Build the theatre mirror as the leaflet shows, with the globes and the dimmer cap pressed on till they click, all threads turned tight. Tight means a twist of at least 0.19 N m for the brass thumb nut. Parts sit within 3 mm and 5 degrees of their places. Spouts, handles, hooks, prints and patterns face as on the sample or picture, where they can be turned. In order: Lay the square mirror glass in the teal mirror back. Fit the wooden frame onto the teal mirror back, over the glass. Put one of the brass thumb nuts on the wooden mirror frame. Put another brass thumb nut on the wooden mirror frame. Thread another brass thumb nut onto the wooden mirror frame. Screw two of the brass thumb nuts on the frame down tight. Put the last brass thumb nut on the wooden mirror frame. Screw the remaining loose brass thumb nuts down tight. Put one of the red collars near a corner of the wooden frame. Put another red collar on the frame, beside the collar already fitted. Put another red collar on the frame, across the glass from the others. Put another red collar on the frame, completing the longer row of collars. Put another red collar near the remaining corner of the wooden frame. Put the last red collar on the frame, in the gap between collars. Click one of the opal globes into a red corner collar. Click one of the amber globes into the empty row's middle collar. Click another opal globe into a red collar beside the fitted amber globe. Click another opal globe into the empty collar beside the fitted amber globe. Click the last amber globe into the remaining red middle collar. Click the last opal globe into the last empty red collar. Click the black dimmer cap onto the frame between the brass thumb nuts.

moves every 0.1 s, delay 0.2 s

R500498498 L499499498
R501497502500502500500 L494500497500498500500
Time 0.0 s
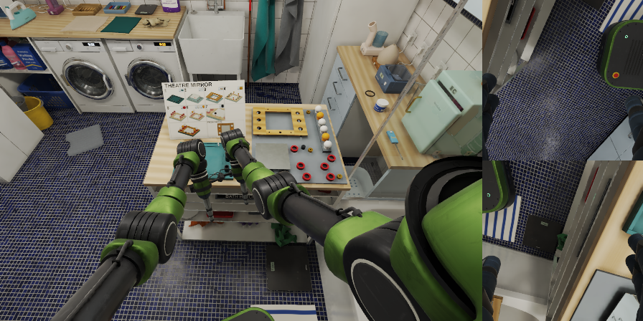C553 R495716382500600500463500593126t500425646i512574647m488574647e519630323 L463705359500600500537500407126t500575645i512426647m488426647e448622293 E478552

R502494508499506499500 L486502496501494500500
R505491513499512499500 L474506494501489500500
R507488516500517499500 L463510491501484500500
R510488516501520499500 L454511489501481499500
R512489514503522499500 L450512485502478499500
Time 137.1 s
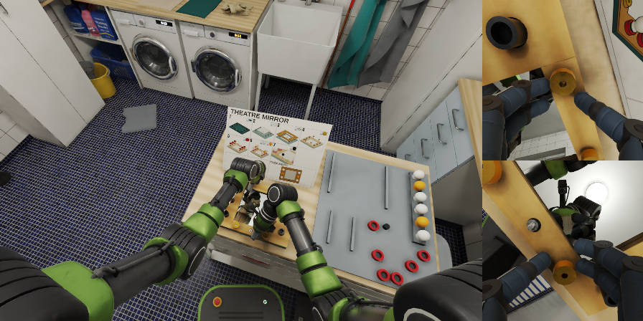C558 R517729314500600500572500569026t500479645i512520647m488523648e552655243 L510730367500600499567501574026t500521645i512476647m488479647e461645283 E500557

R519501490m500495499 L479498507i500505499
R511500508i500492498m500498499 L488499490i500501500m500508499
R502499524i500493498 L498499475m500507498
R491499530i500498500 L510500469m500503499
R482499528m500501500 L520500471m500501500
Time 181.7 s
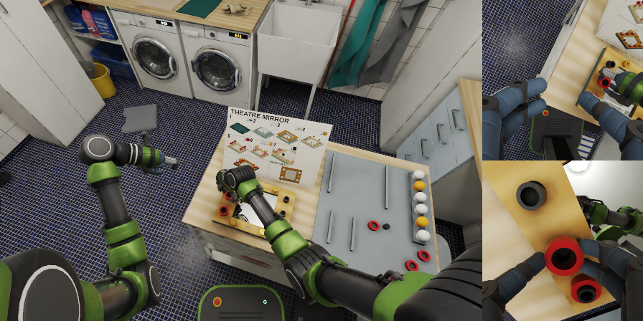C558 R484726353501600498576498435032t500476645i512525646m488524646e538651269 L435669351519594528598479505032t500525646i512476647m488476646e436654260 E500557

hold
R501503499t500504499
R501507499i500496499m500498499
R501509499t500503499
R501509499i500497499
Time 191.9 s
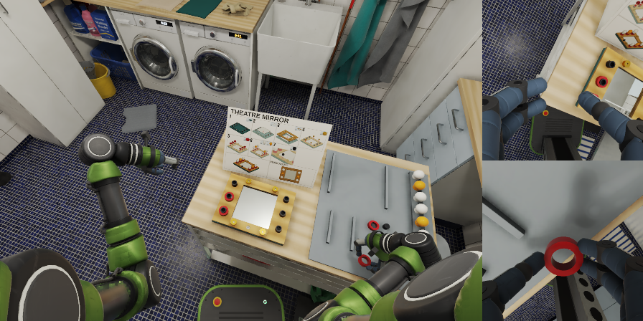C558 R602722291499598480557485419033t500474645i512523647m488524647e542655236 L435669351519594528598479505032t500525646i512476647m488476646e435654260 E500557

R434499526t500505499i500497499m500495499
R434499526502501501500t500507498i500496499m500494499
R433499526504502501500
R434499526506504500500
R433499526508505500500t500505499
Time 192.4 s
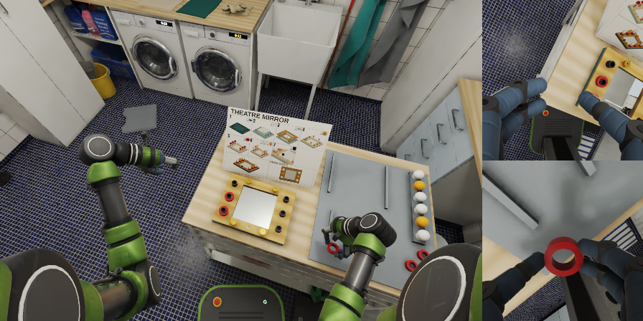C558 R576722302499598478557483420032t500475645i512523646m488524647e542653226 L435669351519594528598479505032t500525646i512476647m488476646e436654260 E500557

R434499526510506499500
R434499526511506499500t500504499i500497500m500495499
R436499525511506499500
R440500523511506499500i500498500
R452503518509506499500t500503500m500496499
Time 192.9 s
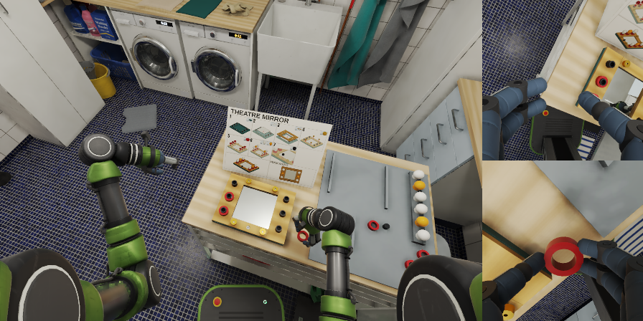C558 R550722313500599488552490415032t500475645i512523646m488524647e551652219 L435669352519594528598479505032t500525646i512476647m488476646e436654261 E500557

R465506513507504499500
R480505508t500502500i500499500m500497499
R490503504
R497501501501501501500t500502499m500498499
Ri500500499
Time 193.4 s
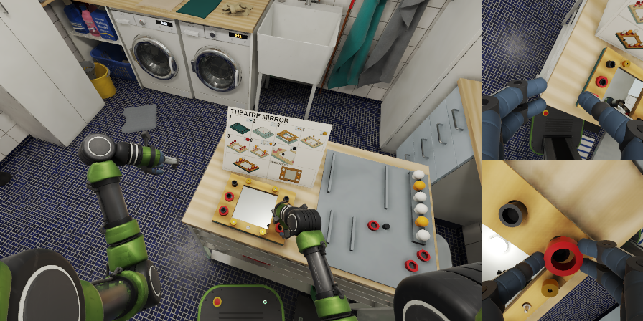C558 R534723319502600497547497412033t500474646i512523647m488524647e557652221 L435669352519594528598479505032t500525646i512476647m488476646e436654260 E500557

Rt500501500
Rt500502500i500499500
R500500499t500505499i500497500m500495499
Rt500508498i500495500m500494499
Rt500506498i500496499
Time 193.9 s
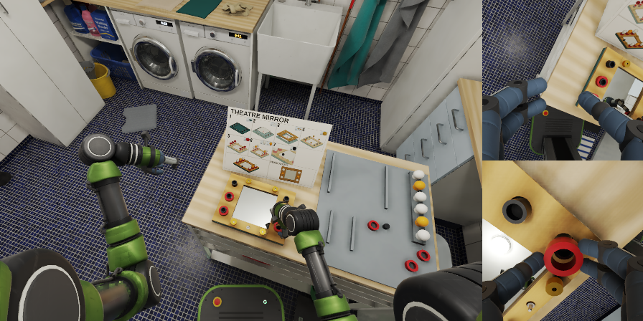C558 R533723319501600498546498411033t500474646i512524646m488524646e557652221 L435669352519594528598479505032t500525646i512476647m488476646e436654261 E500557

R502500498t500505499i500497499m500495499
R502501498t500503499i500498499m500496499
R502502498t500502499m500497499
R501503499t500502500i500499500
R500503500
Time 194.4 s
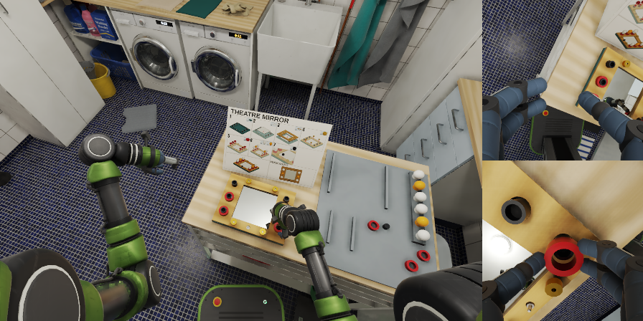C558 R534724319501600498546498411032t500475645i512523646m488524647e557652221 L435669351519594528598479505032t500525646i512476647m488476646e436654260 E500557

Rt500505499i500498499m500495499
R499501499
R500501498t500504499i500498500m500496500
Rt500503499i500499500m500497499
R501500498m500497499
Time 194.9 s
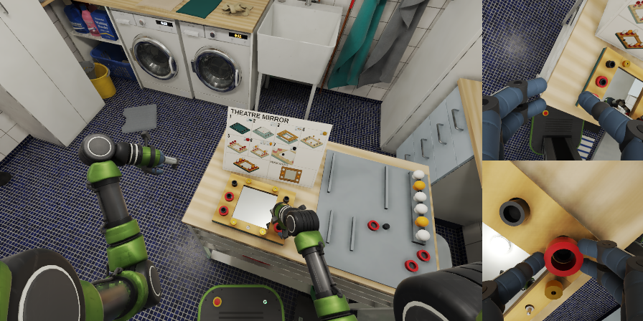C558 R533725319501600498546498411032t500475645i512523646m488524647e557652221 L435669351519594528598479505032t500525646i512476647m488476646e436654260 E500557

R502500499t500502499m500497499
R501501500
R500503500t500503499m500496499
R500503499t500505499i500497499m500495499
R500502499t500506499i500496499m500494499
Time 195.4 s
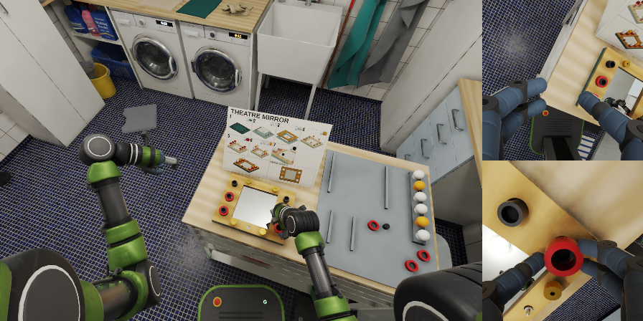C558 R534725319501600498546498411033t500474645i512523646m488524647e556652221 L435669352519594528598479505032t500525646i512476647m488476646e436654261 E500557

hold
R500500499
Rt500505499m500495499
Rt500503499i500498499m500496499
Ri500498500
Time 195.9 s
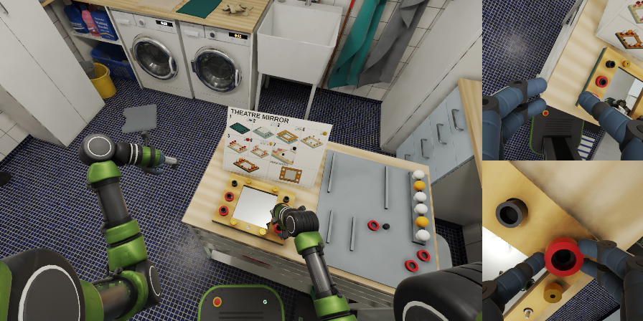C558 R534726319501600498546498411032t500475645i512523646m488524647e557653221 L435669352519594528598479505032t500525646i512476647m488476646e436654261 E500557

R500502499t500502500i500499500m500497499
R500506499
R500509499m500496499
R500509499t500503499
R501507499m500497499
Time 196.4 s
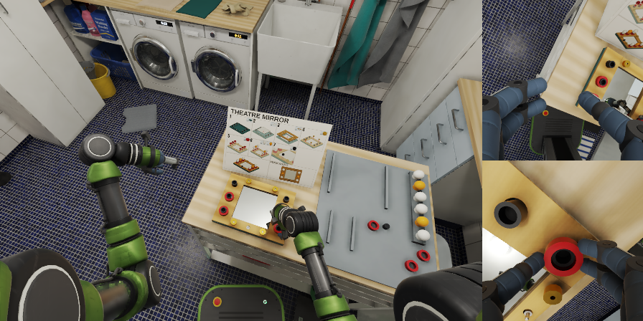C558 R534728319501600498546498411033t500474646i512523646m488524647e556653222 L435669352519594528598479505032t500525646i512476647m488476646e436654261 E500557

Rt500502500i500499500
Rt500502500
Rt500503499
R500500499t500503499
hold
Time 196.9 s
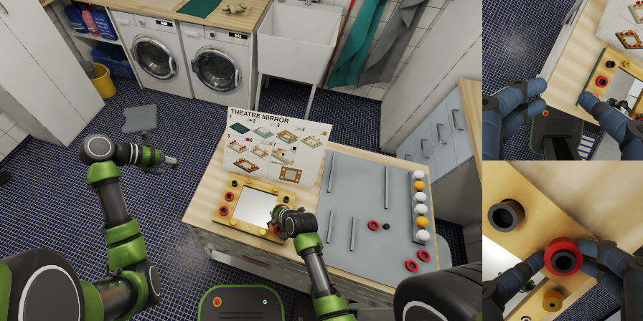C558 R534729319501600498546498411033t500474646i512523647m488524647e556653222 L435669352519594528598479505032t500525646i512476647m488476646e436654260 E500557

hold
Rt500501500m500499500
Rt500500501i500499500m500499500
Rt500498500i500502500m500502500
Rt500497500i500503500m500503500
Rt500496499i500505500m500504500
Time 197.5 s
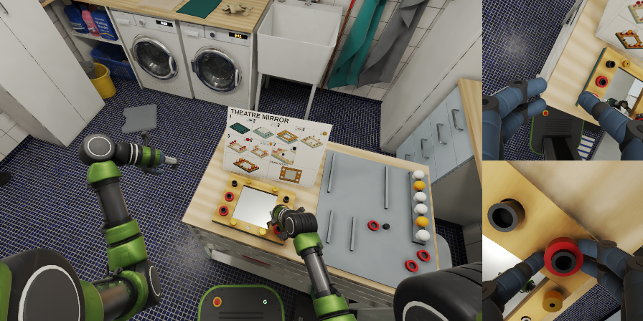C558 R534729319501600498546498411034t500473646i512524647m488525647e556653222 L435669352519594528598479505032t500525646i512476647m488476646e436654261 E500557

Rt500495500i500507500m500507500
Rt500496500i500506500
Rm500504500
hold
Rt500499500
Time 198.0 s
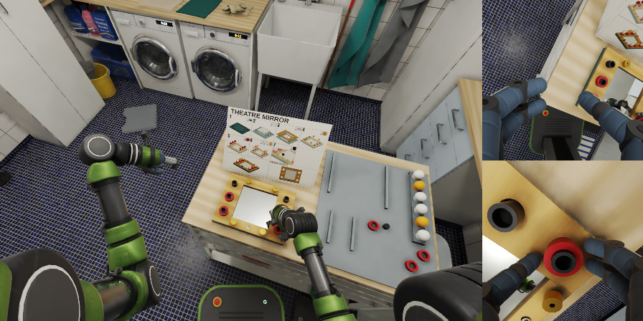C558 R534730319501600498546498411048t500467645i512532647m488532647e556653222 L435669352519594528598479505032t500525646i512476647m488476646e436654261 E500557

hold
R500499499
R501493499
R502484499
R512478496499497499500
R529479492498493498500
R546484487496490497500
R558491484495488497500
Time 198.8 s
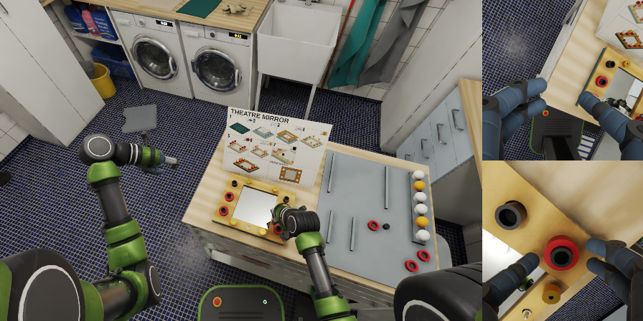C558 R537724318502600497548497412048t500467645i512532647m488532647e556652220 L435669351519594528598479505032t500525646i512476647m488476646e436654260 E500557

R565496482494487496500
R568498481495487496500
R569499481495487496500
R569500480496489496500
R569500480496490497500
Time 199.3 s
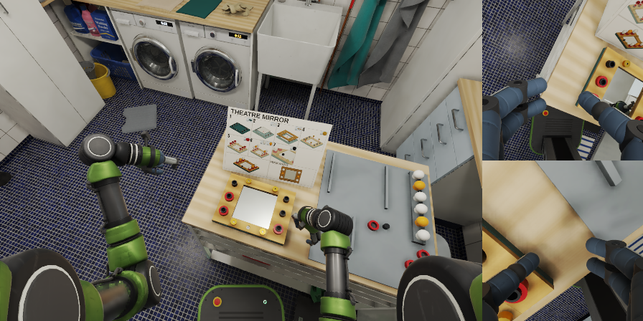C558 R562722312507599491562489422048t500467645i512532647m488532647e546652220 L435669352519594528598479505032t500525646i512476647m488476646e435654261 E500557

R569500480497493497500
R570499480498495498500
R570500481498497498500
R571500480499499499500
R571500480500501499500
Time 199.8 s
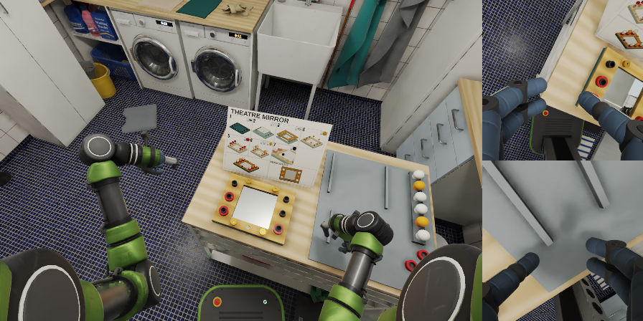C558 R589722304511599489569485429048t500467645i512532647m488532647e542654231 L435669352519594528598479505032t500525646i512476647m488476646e435654261 E500557

R571499480501503500500
R571499480501506501500
R571499480502508502500
R571500479503510502500
R570500479504511503500
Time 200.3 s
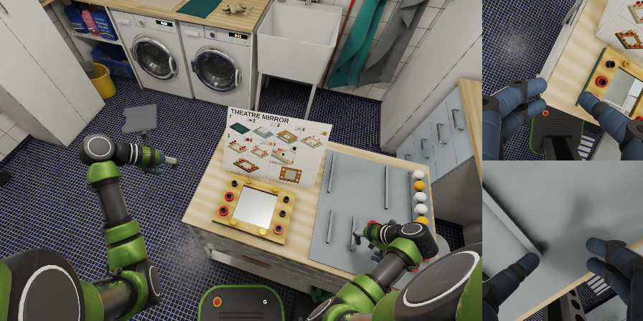C558 R617722297509599490566487426048t500467645i512532647m488532647e551655243 L435669351519594528598479505032t500525646i512476647m488476646e435654260 E500557

R570499479504512503500
R568500480505513503500
R565501481505513503500
R554506483504512502500
R539510488503509502500
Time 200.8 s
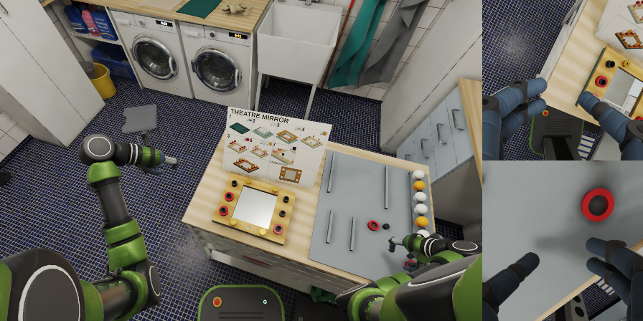C558 R643723289503600495553495415048t500467645i512532647m488532647e570653250 L435669351519594528598479505032t500525646i512476647m488476646e435654260 E500557

R523512492
hold
hold
hold
hold
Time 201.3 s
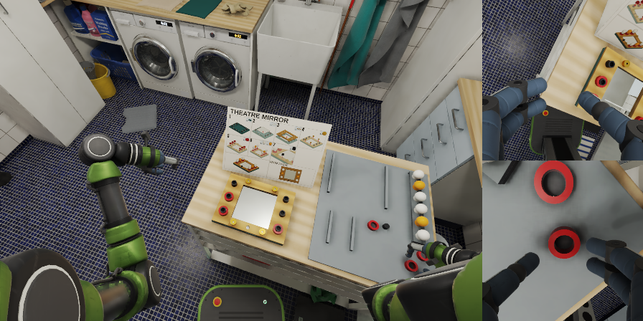C558 R654726287500600498546498411048t500467645i512532647m488532647e580651251 L434669351519594528598479505032t500525646i512476647m488476646e435654260 E500557

hold
hold
R500508499
R500516499
R500522499
R500521499
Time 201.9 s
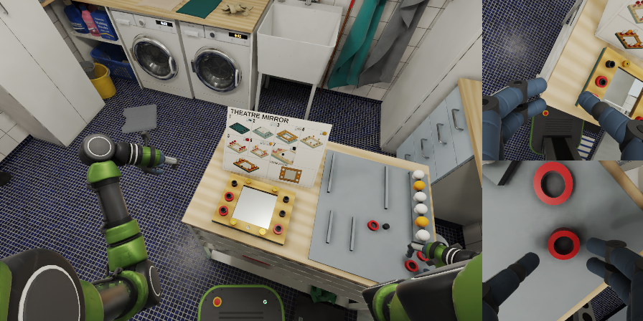C558 R654727287501600498546498411048t500467645i512532647m488532647e581651251 L434669351519594528598479505032t500525646i512476647m488476646e435654260 E500557

R499515499
hold
hold
hold
hold
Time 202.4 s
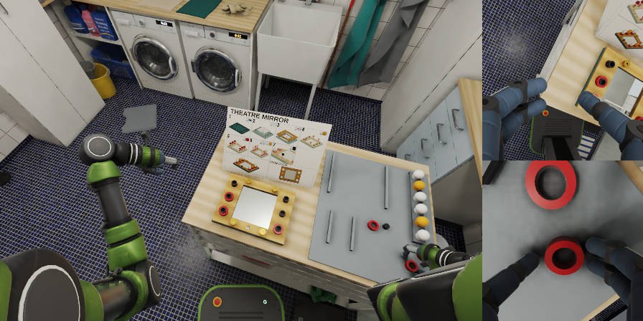C558 R654734286501600498546498411048t500467645i512532647m488532647e583650252 L434669351519594528598479505032t500525646i512476647m488476646e435654260 E500557

Rt500505500i500495500m500494500
hold
Rt500505500i500495500
Rt500505500i500495500m500495500
Rt500508498i500494498m500493498
Rt500517494i500486496m500486496
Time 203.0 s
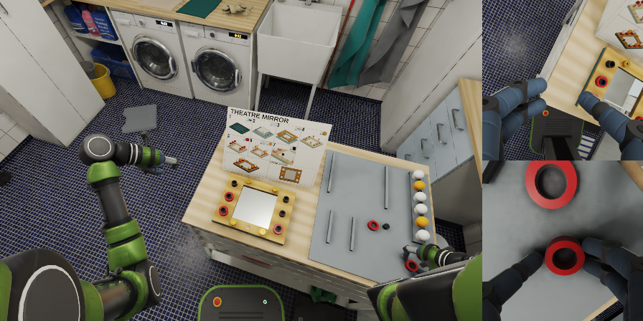C558 R654734286501600498546498411038t500472645i512527647m488527647e583650252 L434669351519594528598479505032t500525646i512476647m488476646e435654260 E500557

Rt500519493i500485495m500485495
R500499500t500511497i500491498m500491498
R500493500t500509498m500492498
R499482500
R493469502
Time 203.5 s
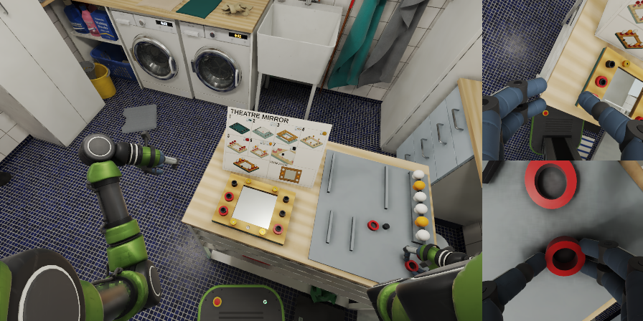C558 R654734287501600498546498411031t500476644i512524646m488523646e583650252 L434669351519594528598479505032t500525646i512476647m488476646e435654260 E500557

R482457507501499500500t500509498i500492498
R467458515
R452468522500498500500t500508498m500493498
R441482528500497500500i500493498
R435491531500497500500t500507498m500494498
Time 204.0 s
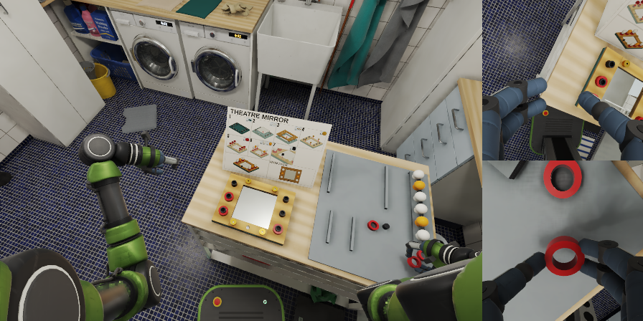C558 R648722290501600499547498412031t500476645i512524646m488523646e572653250 L434669351519594528598479505032t500525646i512476647m488476646e435654260 E500557

R433496532500497500500i500494499m500494499
R432498532500497500500
R433499531501497501500
R433500531501497501500
R433500531501497501500t500506499
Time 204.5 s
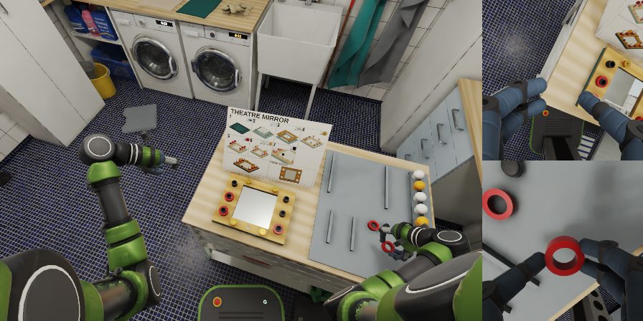C558 R623718302502600498551497414032t500476645i512524646m488523646e555655246 L435669351519594528598479505032t500525646i512476647m488476646e435654260 E500557

R433500532501497500500m500495499
R433500532501497500500t500505499i500495499
R433499532501497500500m500496499
R433499532501497501500t500504499i500496499
R433500532501497501500m500497499
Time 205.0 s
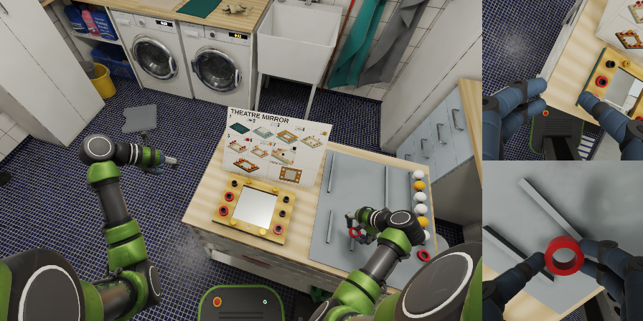C558 R597719315502600498554497416032t500475645i512524646m488523647e547655238 L435669351519594528598479505032t500525646i512476647m488476646e435654260 E500557

R433500533501497501500i500497499
R433500533501497501500t500504499
R433500533501497501500
R433499533501497501500t500505499i500496499
R433499533501497501500i500495499m500496499
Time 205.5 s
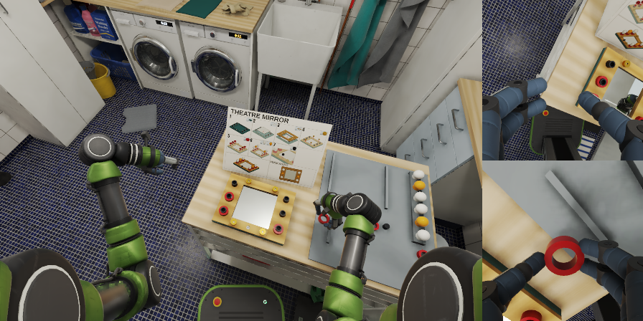C558 R570719329502600498557497418032t500475645i512524646m488523646e549655235 L435669351519594528598479505032t500525646i512476647m488476646e435654260 E500557

R433499533500497501500t500506499i500494499m500495499
R433500533500497501500
R433499533501497501500i500495499
R433499533501497500500t500505499i500496499m500496499
R433499533501497500500t500504499i500497499m500497499
